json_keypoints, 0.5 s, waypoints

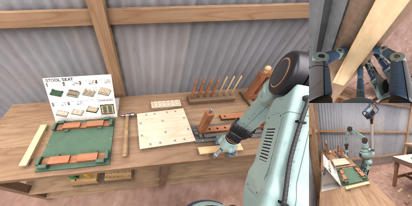R 325 -202 796, -1 2 -100, -100 -1 1, 70, tips 0 -43 146, 37 21 147, -37 21 147. Base. Head -5 48. Camera 48 203 1563, 67 -6 -74, -9 -100 0
{"arm": {"points": [326.3, -204.3, 915.8, 369.8, -201.7, 795.3, 279.9, -202.7, 796.3], "thumb": [0.0, -43.1, 146.5], "index": [36.9, 21.3, 147.0], "middle": [-37.4, 21.4, 146.8]}, "base": [0.0, 0.0, 0.000], "head": [-0.086, 0.839]}

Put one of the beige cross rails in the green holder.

{"arm": {"points": [326.1, -204.0, 911.5, 369.1, -201.5, 791.0, 280.5, -202.4, 792.0], "thumb": [0.0, -40.7, 146.4], "index": [35.1, 20.4, 146.7], "middle": [-35.2, 20.3, 146.7]}, "base": [-0.1, -0.1, 0.000]}
